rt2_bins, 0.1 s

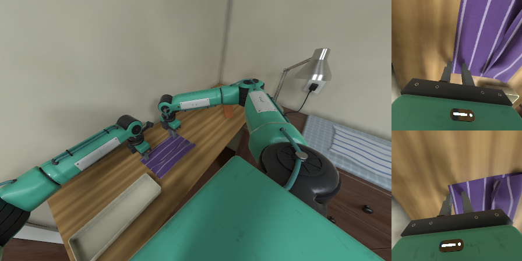R 584 -317 838, 0 0 -100, -99 -12 0, 24. L 562 -127 837, 0 0 -100, -99 -13 0, 24. Base. Head -43 45. Camera 115 -58 1393, 51 -49 -71, -69 -73 0

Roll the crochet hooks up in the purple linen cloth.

0 128 128 127 128 128 128 199 127 128 127 128 128 128 200 128 128 128 128 128
